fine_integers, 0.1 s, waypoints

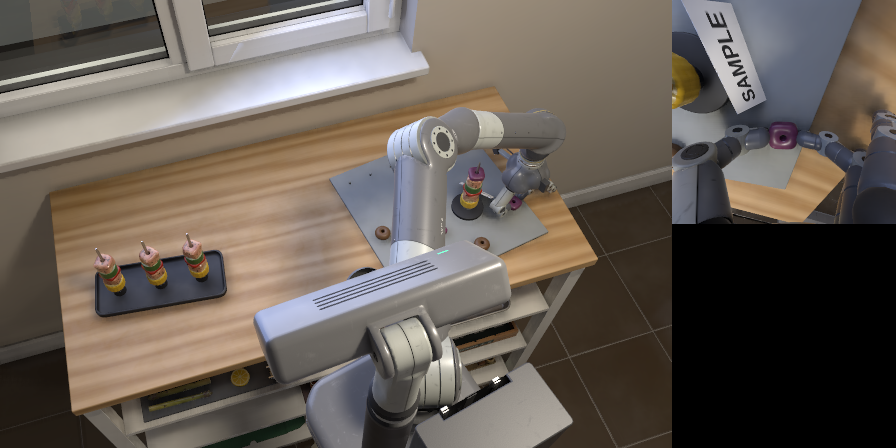R 411 -548 851, 0 0 -100, 17 -99 0, 31, tips 0 -29 157, 30 116 164, 0 25 159, -30 111 168. Base. Camera -228 314 2266, 48 -26 -84, -48 -88 0
41085,-54796,85069,-31297,-2719,-26,3110,0,-2918,15700,3034,11597,16432,0,2522,15899,-3034,11147,16779,0,0,0

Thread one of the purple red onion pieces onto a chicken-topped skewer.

41112,-54800,85617,-31324,-2757,-26,1631,0,-2477,15615,3034,10485,17225,0,1861,15716,-3034,10854,16959,15,10,-8
